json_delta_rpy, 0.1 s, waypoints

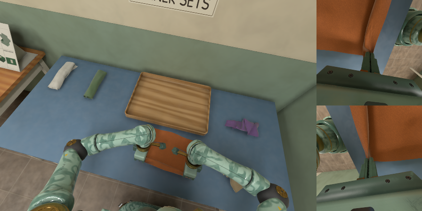R 359 -119 65, -22 1 -98, 97 -6 -22, 2. L 376 101 64, -21 0 -98, -98 5 21, 1. Base. Camera 192 21 874, 53 8 -85, 23 -97 5

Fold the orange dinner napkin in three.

{"right": {"position": {"x": 12.4, "y": -1.6, "z": -2.6}, "rotation": {"roll": 0.1, "pitch": 0.3, "yaw": 0.0}, "grip": 0.04}, "left": {"position": {"x": 14.7, "y": -1.5, "z": -1.6}, "rotation": {"roll": 0.5, "pitch": 3.6, "yaw": 0.0}, "grip": 0.00}, "base": {"forward": 0.2, "left": 0.0, "turn_left": 0.0}}
